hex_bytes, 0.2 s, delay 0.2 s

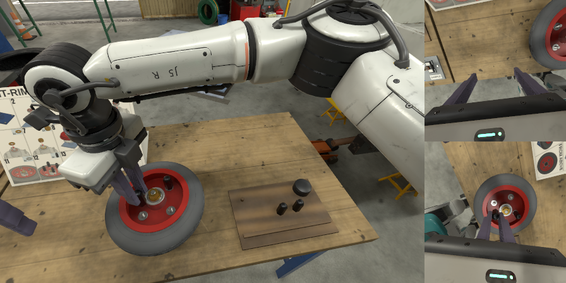R -159 362 195, 1 100 -1, 29 0 96, 18. L -398 362 116, 0 100 0, 98 0 17, 104. Base. Camera 1364, 0 72 69, 100 0 0

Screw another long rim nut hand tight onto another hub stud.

800800800800800800EF18008008008008008002F4800800800
